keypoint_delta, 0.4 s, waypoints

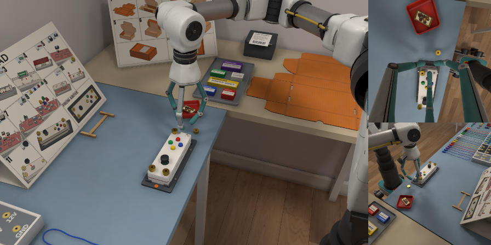R 5 609 771, 0 100 0, 72 0 -69, 29, tips 0 -21 199, 18 10 199, -18 10 199. Base. Camera 1470, 0 62 78, 100 -1 0

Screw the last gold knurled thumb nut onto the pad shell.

R530513523484500448515500550t500500500i501500500m499501500 B501500500
